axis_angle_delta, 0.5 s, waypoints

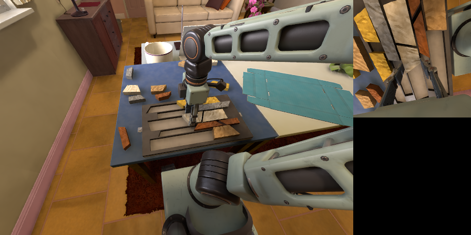R 277 12 851, 0 0 -100, -100 0 0, 54. Base. Camera -8 122 1252, 58 -10 -81, -18 -98 0

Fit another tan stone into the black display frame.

position: 0.0 0.0 -0.2; rotation: -0.66 0.74 -0.06 0.1; gripper: 6.9
base: 0.0 -0.1 0.0
